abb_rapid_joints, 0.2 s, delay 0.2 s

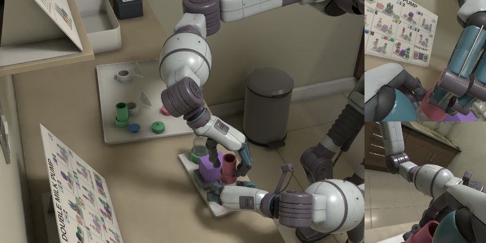R joints 113 12 -87 69 122 -79 -73, 724 158 149, -4 1 -100, -59 80 3, 44, tips 21 26 153, 34 90 154, 9 90 155. L joints 50 18 4 95 76 -87 13, 723 167 73, -29 -80 -53, -94 34 -1, 41, tips 21 -27 153, 34 -89 155, 8 -89 154. Torso joints 438. Base. Camera 1371 1058 1213, -38 -67 -64, -87 50 -1
T_ROB_R: MoveAbsJ [112.8,11.7,-86.6,68.6,122.2,-79.3,-72.5], vmax, fine, tool0;
T_ROB_R: g_MoveTo 44.0;
T_ROB_R: Set_thumb [21.4,25.9,153.2];
T_ROB_R: Set_index [33.7,90.2,154.4];
T_ROB_R: Set_middle [9.3,90.3,154.6];
T_ROB_L: MoveAbsJ [49.6,18.0,4.4,95.0,76.2,-86.7,12.5], vmax, fine, tool0;
T_ROB_L: g_MoveTo 41.0;
T_ROB_L: Set_thumb [21.3,-27.4,152.8];
T_ROB_L: Set_index [33.6,-88.8,154.7];
T_ROB_L: Set_middle [8.3,-88.8,154.3];
Set_torso [437.8];
Set_base [0.0,0.0,0.0];

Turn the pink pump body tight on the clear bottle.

T_ROB_R: MoveAbsJ [115.0,-4.2,-90.1,47.4,120.4,-111.4,-118.5], vmax, fine, tool0;
T_ROB_R: Set_thumb [21.3,26.0,153.2];
T_ROB_L: MoveAbsJ [49.6,18.0,4.4,95.1,76.2,-86.7,12.6], vmax, fine, tool0;
T_ROB_L: g_MoveTo 26.2;
T_ROB_L: Set_thumb [23.7,-60.3,142.8];
T_ROB_L: Set_index [31.6,-70.5,150.1];
T_ROB_L: Set_middle [7.9,-72.1,148.9];
Set_base [-0.1,0.0,0.0];
